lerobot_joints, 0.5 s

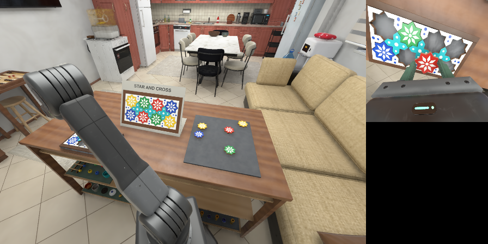R joints -43 50 62 0 68 46, 555 368 70, 0 0 -100, -5 -100 0, 58. Torso joints 342. Base. Camera -85 -16 633, 75 -16 -64, -21 -98 0
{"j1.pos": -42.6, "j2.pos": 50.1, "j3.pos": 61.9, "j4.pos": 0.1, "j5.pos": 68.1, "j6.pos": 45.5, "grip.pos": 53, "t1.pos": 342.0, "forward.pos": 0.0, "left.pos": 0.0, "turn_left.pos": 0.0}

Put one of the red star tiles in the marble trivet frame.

{"j1.pos": -46.0, "j2.pos": 56.9, "j3.pos": 51.5, "j4.pos": 0.4, "j5.pos": 71.4, "j6.pos": 48.3, "grip.pos": 44, "t1.pos": 342.1, "forward.pos": 0.0, "left.pos": -0.1, "turn_left.pos": 0.0}
